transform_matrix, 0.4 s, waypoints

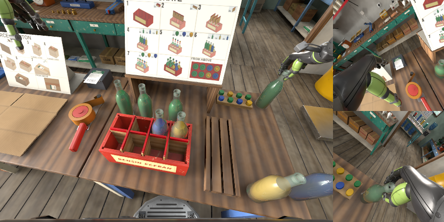R 613 -524 203, 0 0 -100, 99 -13 0, 19, tips 16 30 124, 24 65 125, 6 64 125, -10 40 59, -21 40 53. L 522 386 416, 0 0 -100, -100 -1 0, 96, tips 15 12 123, 21 -106 124, 4 -106 125, -13 -107 122, -28 -104 102. Base. Head 0 52. Camera 99 -1 601, 62 0 -79, 0 -100 0
right matrix: 0.132 0.991 0.001 0.613 0.991 -0.132 -0.003 -0.524 -0.003 0.001 -1.000 0.203; gripper: 0.019; thumb: 0.016 0.030 0.124; index: 0.024 0.065 0.125; middle: 0.006 0.064 0.125; ring: -0.010 0.040 0.059; little: -0.021 0.040 0.053
left matrix: 0.007 -1.000 -0.004 0.522 -1.000 -0.007 -0.003 0.386 0.003 0.004 -1.000 0.416; gripper: 0.096; thumb: 0.015 0.012 0.123; index: 0.021 -0.106 0.124; middle: 0.004 -0.106 0.125; ring: -0.013 -0.107 0.122; little: -0.028 -0.104 0.102
base: 0.000 0.000 0.000
head: 0.001 0.901

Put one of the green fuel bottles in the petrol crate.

right matrix: 0.132 0.991 0.001 0.613 0.991 -0.132 -0.003 -0.524 -0.002 0.001 -1.000 0.214; gripper: 0.004; thumb: 0.016 0.046 0.119; index: 0.023 0.058 0.123; middle: 0.006 0.054 0.121; ring: -0.010 0.042 0.057; little: -0.021 0.041 0.051
left matrix: 0.006 -1.000 -0.004 0.523 -1.000 -0.006 -0.004 0.386 0.004 0.004 -1.000 0.416
head: -0.001 0.899
